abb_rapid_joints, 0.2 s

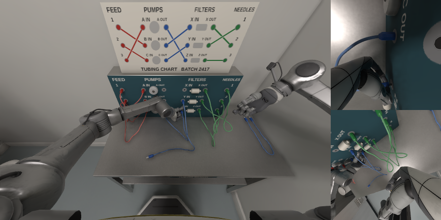R joints 23 77 -15 99 -59 91 -91, 461 -300 351, -32 93 -20, 22 -13 -97, 17, tips 16 27 122, 17 74 124, 7 47 80, -11 43 72. L joints 57 22 -65 71 -124 41 4, 697 -126 89, 59 -79 -19, 8 -17 98, 3, tips 17 -36 122, 19 -63 123, 7 -48 67, -11 -47 60. Torso joints 785. Base. Head 0 46. Camera 137 -3 684, 69 0 -72, 0 -100 0
T_ROB_R: MoveAbsJ [23.5,76.5,-14.8,99.1,-58.6,91.2,-91.1], vmax, fine, tool0;
T_ROB_R: g_MoveTo 16.9;
T_ROB_R: Set_thumb [15.9,27.4,122.0];
T_ROB_R: Set_index [17.4,74.0,123.6];
T_ROB_R: Set_middle [6.9,47.1,80.1];
T_ROB_R: Set_ring [-10.8,43.2,71.5];
T_ROB_L: MoveAbsJ [57.5,22.2,-65.1,71.2,-123.6,40.6,4.4], vmax, fine, tool0;
T_ROB_L: g_MoveTo 3.2;
T_ROB_L: Set_thumb [17.3,-36.4,122.1];
T_ROB_L: Set_index [18.7,-63.0,123.5];
T_ROB_L: Set_middle [7.2,-48.5,67.3];
T_ROB_L: Set_ring [-10.8,-47.2,60.2];
Set_torso [784.9];
Set_base [0.0,0.0,0.0];
Set_head [0.0,45.9];

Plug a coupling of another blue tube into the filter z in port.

T_ROB_R: g_MoveTo 17.0;
T_ROB_R: Set_thumb [15.6,27.2,121.9];
T_ROB_R: Set_index [16.8,74.3,123.4];
T_ROB_R: Set_middle [6.9,47.2,80.3];
T_ROB_L: MoveAbsJ [57.4,22.3,-65.1,71.3,-123.8,40.6,4.6], vmax, fine, tool0;
T_ROB_L: g_MoveTo 3.4;
T_ROB_L: Set_thumb [17.4,-35.9,122.0];
T_ROB_L: Set_index [18.7,-63.0,122.5];
T_ROB_L: Set_middle [7.2,-49.1,66.6];
T_ROB_L: Set_ring [-10.8,-47.1,60.3];
Set_base [0.1,-0.1,0.0];
